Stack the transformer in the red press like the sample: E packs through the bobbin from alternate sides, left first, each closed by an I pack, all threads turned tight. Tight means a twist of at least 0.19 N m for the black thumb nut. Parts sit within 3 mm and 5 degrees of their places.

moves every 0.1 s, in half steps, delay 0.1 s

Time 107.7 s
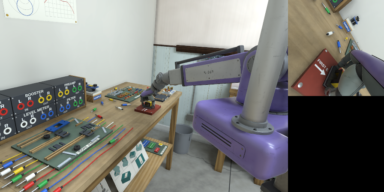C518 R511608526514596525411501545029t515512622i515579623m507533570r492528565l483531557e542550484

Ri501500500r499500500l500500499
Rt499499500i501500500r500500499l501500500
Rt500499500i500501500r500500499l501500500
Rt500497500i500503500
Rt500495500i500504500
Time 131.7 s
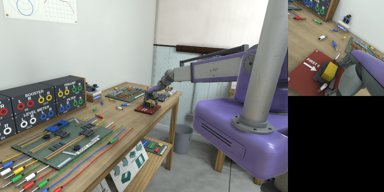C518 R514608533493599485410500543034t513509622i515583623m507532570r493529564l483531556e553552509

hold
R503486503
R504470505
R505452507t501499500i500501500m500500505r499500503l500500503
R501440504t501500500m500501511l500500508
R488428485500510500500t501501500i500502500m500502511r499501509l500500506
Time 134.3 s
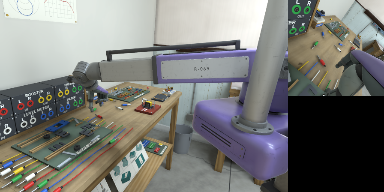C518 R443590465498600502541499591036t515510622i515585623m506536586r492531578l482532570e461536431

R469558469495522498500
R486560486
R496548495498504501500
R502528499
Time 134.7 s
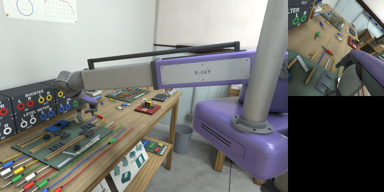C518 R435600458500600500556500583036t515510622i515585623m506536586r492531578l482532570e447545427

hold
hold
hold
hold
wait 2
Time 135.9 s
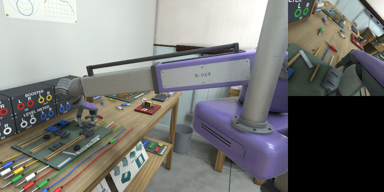C518 R435607458500600500556500583036t515510622i515585623m506536586r492531578l482532570e447551427

hold
hold
Rt501503500i500496500
Rt501505500i500495500
Ri500495500
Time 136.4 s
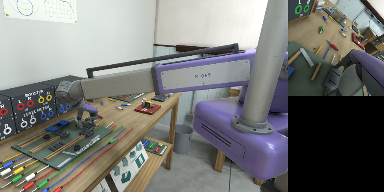C518 R435609458500600500556500583033t515511622i515583623m506536586r492531578l482532570e447553427

Rt500503500i500494500
Ri500494500
Rt500499500i500497500
Rt500502500i500496500m500499497r500500497l501500498
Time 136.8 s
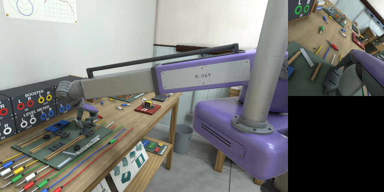C518 R435609458500600500556500583028t515513622i515578623m506536586r492531578l482532570e447553427

Rt501503499i500497500m500498496r500499496l501499497
R501500502500494500500t501506499i500495500m500498496r500499496l501499496
R499500503500484500500t500504500i500494500m500499496r500499496l501499497
R499500503500476500500t500503500r500499496l501500498
R499500503500472500500t500504500i500495500m500500497
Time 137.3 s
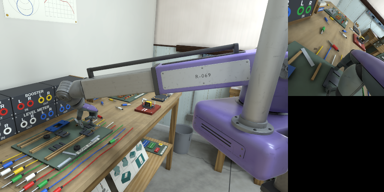C518 R435609459500600500552500585023t515516621i515574623m506534582r492530574l483531566e448553427

R499502504500472500500t500504500i500496500r500500497l501500499
R501502504500470500500
R502502506500470500500
R501502504500470500500
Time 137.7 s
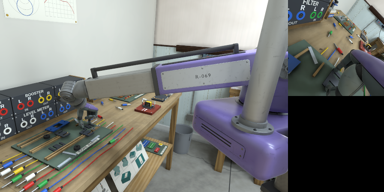C518 R434609459500600500535500594020t517517622i515570623m506534579r492530571l483531564e452552426

R499502504502470499500
R499502504503470501500
R500502506501470502500
R502502506500470500500
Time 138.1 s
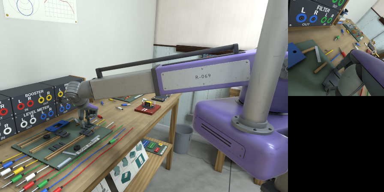C518 R434609460500600500516500599020t517517622i515570623m506534579r492530571l483531563e457552426

R501502504500470500500
R501502504500470500500
R499502504500472500500
R499502504502472499500
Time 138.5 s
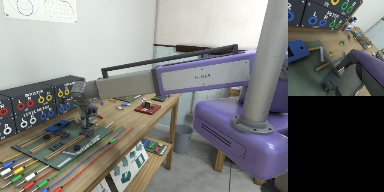C518 R433609461500600500496500600020t517517622i515570623m506534579r492530571l483531563e462552427

R501502504503478501500i501500500r499500499
Rt498499500i500506500m500501503r499500502l500500502
R503502501t498495500i500513500r499500505l500501506
R503502501500500500500t498493500i500514500m500501503r500502506l500501506
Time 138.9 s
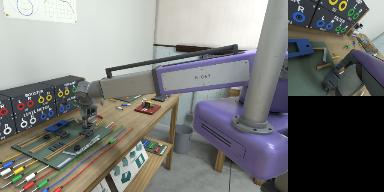C518 R433609461500600500482500598021t517517622i516571623m506534579r492530572l483531564e466552428

Rt498493500i500512499m500501503r500501503l500502505
Rt498494500i499505500m500501503r500501502l500501502
Rt499496500m500501503l500501502
Rt499498500
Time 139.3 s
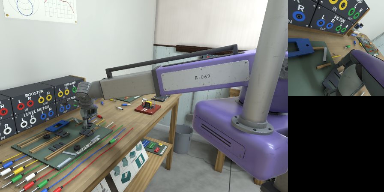C518 R433609461500600500482500598036t515509622i515586623m506536584r491531578l482532570e466552428

Rm500500502
Rt500501500
Rt500502500
R500496500
R500482500
R502470499500502500500
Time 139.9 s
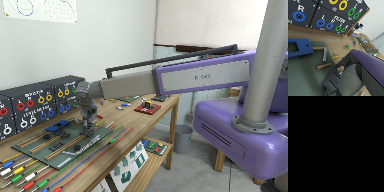C518 R433609461500600500482500598037t515509622i515586623m506536586r491531579l482532571e466552428

R506468500500514500500
R508478497500526500500
R506488498500528500500
R504494499500524500500
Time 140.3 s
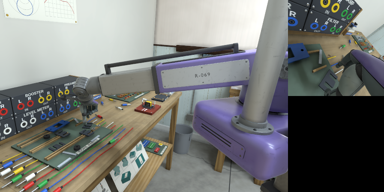C518 R434604461500600500493500600037t515509622i515586623m506536586r491531579l482532571e464548427

R504498499500514500500
R502498499500506500500
hold
hold
R502510499
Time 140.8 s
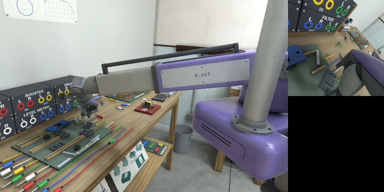C518 R434604461500600500502500600037t515509622i515586623m506536586r491531579l482532571e461548426

R502522499
R502528499
R502522499
R502514499
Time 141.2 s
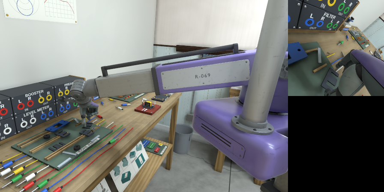C518 R434607461500600500502500600037t515509622i515586623m506536586r491531579l482532571e461551426

hold
hold
Ri500497500
Rt500503500i500494500
hold
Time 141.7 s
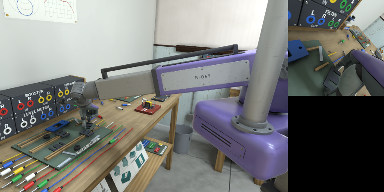C518 R434609461500600500502500600035t514509622i515584623m506536586r491531579l482532571e461553426

Ri500494500
Rt500503500i500493500
Rt500503500i500499500
Rt500505500i500501500
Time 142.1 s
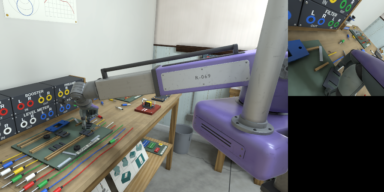C518 R434609461500600500502500600030t514511622i515578623m506536586r491531579l482532571e461553426

Rt501501500i501498500
Rt501505499i501493500m500499498r500499497l501500498
Rm500498496r500499496l501499496
Rt500505500m500498496r500499496
R500500500500492500500t500503500m500499496r500499496l501499497
R500500500500480500500t500503500i500496500m500499497r500499496l501500497
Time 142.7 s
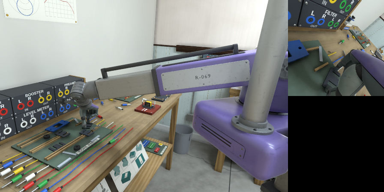C518 R434609461500600500502500600024t515515622i516574623m507534583r492531575l482532567e461552426

R500502500500474500500t500503500m500500497r500499496
R500502500500472500500t500503500i500497500
R501502502500474500500r500500497
R501502502500476500500m500500499r500500498
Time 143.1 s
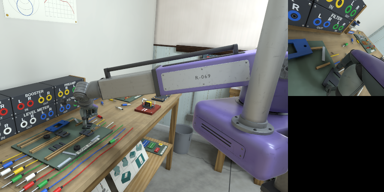C518 R433609460500600500487500599020t516517622i516571623m507534579r492530572l483531564e465552427

Rt499500500i500502500m500500501r500501500l500500502
Rt498496500i500509500m500501503r500501503
Rt498493500i500514500r500500505
R503502501500498500500t498493500i500513499m500501503r499500505l500501502
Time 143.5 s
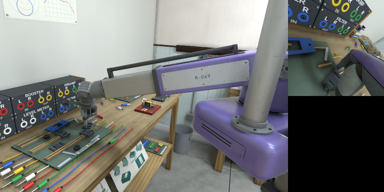C518 R433609460500600500477500597022t517516622i516573623m507534580r492530572l482531565e467552428

Rt498494500i499509499m500501503r499501504l500501506
Rt499496500i500503500m500502505l500501505
Ri499500500l500501502
Ri500499500l500500501
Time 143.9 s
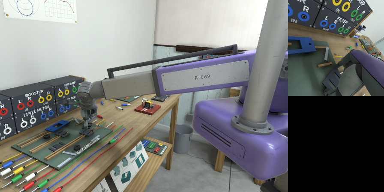C518 R433609461500600500476500597037t515509622i515587623m507536584r491531578l482532569e467552428

Ri500499500l500500501
Rt499500500
hold
R503488501
R503474501t500501500
R502466499501508502500
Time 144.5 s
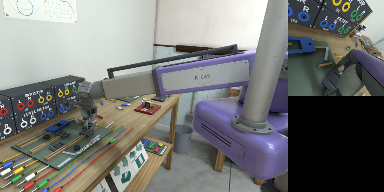C518 R433609461500600500476500597038t514508622i515585623m507537587r491531579l482532570e467552428

R504472499501524502500t501501500
R506484498500534500500
R504492499500532500500
R502498499500522500500
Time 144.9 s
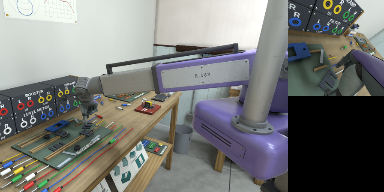C518 R434604460500600500489500599037t515509622i515585623m507537587r491531579l482532570e465548427

R502498499
hold
hold
R504510499
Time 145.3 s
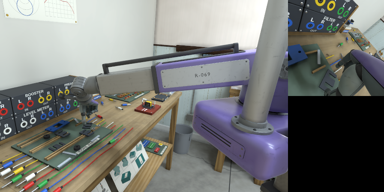C518 R434604460499600500499500600037t515509622i515585623m507537587r491531579l482532570e462548426

R504522499
R504528499
R502524499
R502514499
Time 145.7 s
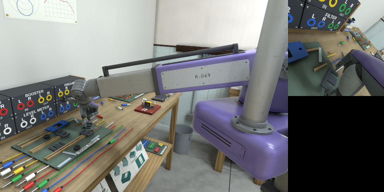C518 R434607460500600500498500600037t515509622i515586623m507537587r491531579l482532570e463551426

hold
hold
Rt500502500i500493500
Rt500504500i500491500
Ri500492500
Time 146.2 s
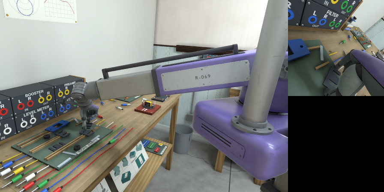C518 R434609460500600500498500600036t515509622i515584623m507537587r491531579l482532570e462553426

Ri500499500
Rt500501500
Rt500502500i500494500m500499499r500500498l500500499
R502498499500494500500m500498496r501499496l501499497
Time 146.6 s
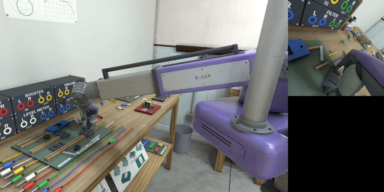C518 R434609460500600500498500600030t515512622i515579623m507537587r491531579l482532570e462552426

R500498500500484500500t500503500i500492500l501499496
R500500500500476500500m500498496r500499496
R498500501500474500500t500503500i500495500m500499496r500499496l501500498
R498500501500474500500t500504500i500496500r500499496l500500498
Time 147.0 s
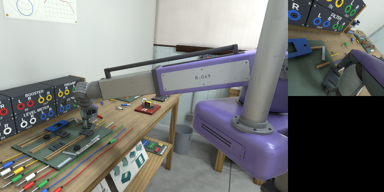C518 R434609460500600500487500599023t515515622i515571623m507534582r492530575l483531566e464552426

R498500501500476500500t500505500i501496500m500500497r500499496
R501500502500480500500t500503500i501498500m500500499r500500498
Rt500498500i501505500m500501503r500501502l500501502
R503502501t499494500i500512500m500501506r500501503l500501506
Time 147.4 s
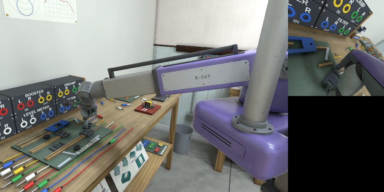C518 R433609460500600500473500596021t516516622i515570623m507534579r492530572l482531564e468552427

Rt499493500i500515500m499502507r500500505
Rt499493500i500513499r499501503l500500504
Ri500506499r499501502l500501502
Rt499497500i499501500r500501501l500501502
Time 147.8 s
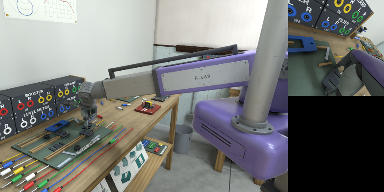C518 R434609460500600500473500596036t515510622i515586623m506536586r491531577l482532569e468552428

hold
Ri500499500
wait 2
R502482499
R502468499500502500500t500500501
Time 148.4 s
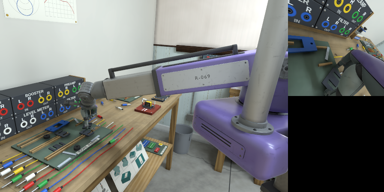C518 R434609460500600500473500596037t515508622i515585623m506536587r492532578l482532570e468552428

R504466499500514500500t501501500
R504478499500528500500
R504488499500532500500t500501500
R502494499500526500500
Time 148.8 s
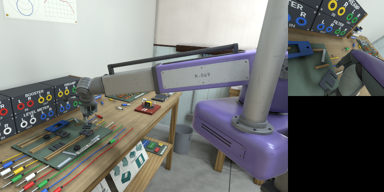C518 R434604460500600500481500598037t515509622i515585623m506536587r492532578l482532570e467548427

R502498499
hold
hold
hold
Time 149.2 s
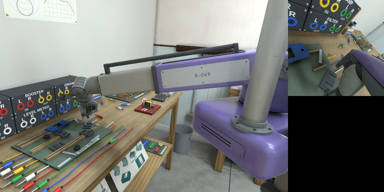C518 R434604460500600500493500600036t515509622i515585623m506536587r492532578l482532570e464548426

R502510499
R502520499
R502526499
R502524499
hold
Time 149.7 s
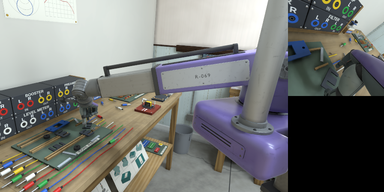C518 R434607460500600500493500600036t515509622i515585623m506536587r492532578l482532570e463551426

hold
hold
Ri500494501
Rt500504500i500491501
hold
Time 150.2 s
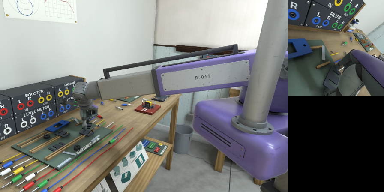C518 R434609460500600500492500600036t515509622i515584623m506536587r492532578l482532570e463552426

Ri499501500
Rt500502500i500506500
R502500499t500500499i500503500r500499499
Rt500501499i500499500m500499496r500499496l501499497
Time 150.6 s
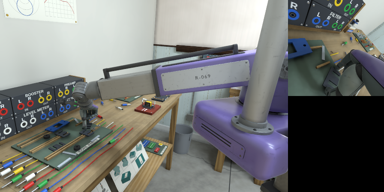C518 R434609460500600500492500600031t515513622i515581623m506536587r492532578l482532570e463552426

R499498503500492500500t500503499i500496500m501498496l501499496
R495498504500486500500t500503500m501498496r500499496
R495498504501482502500i500497500m500498496r500499496l501500497
R496498501501484502500t500503500m500499497l501500498
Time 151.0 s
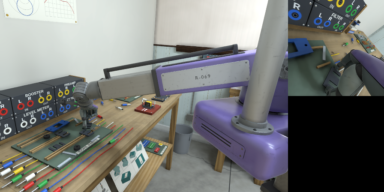C518 R433609460501600500488500599027t515514621i515579623m507535583r492531575l482531567e464552426

R498498501t501501500i500501500m500500499r500500499l501500500
R501500502500496500500t501497500i500504500m500501503r500501503l500500504
R501500502t501495501i500507500
Rt500495501m500501503r499501503l500500504
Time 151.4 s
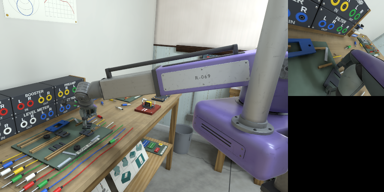C518 R433609460500600500481500598027t515514622i515580623m507534581r492530574l483531566e465552427

Rt500496500m500501503r499500502l500501502
Rm500502503l500501502
hold
hold
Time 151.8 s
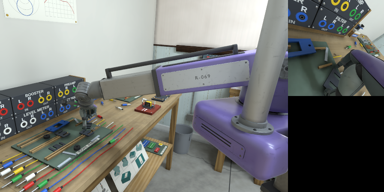C518 R433609460500600500480500598036t515509622i515585623m507536586r491531578l482532570e465552427

hold
R502488499
R502478499t500501500
R502474499
R503478501
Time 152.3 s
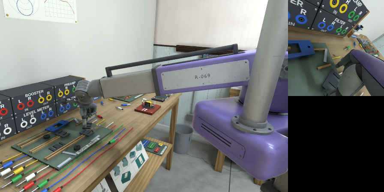C518 R433607460500600500480500598037t515509622i515585623m507537586r491531578l482532570e466551427

hold
hold
R502498499
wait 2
Ri500501500
Rt500496501i500506499
Rt500489501i500512498
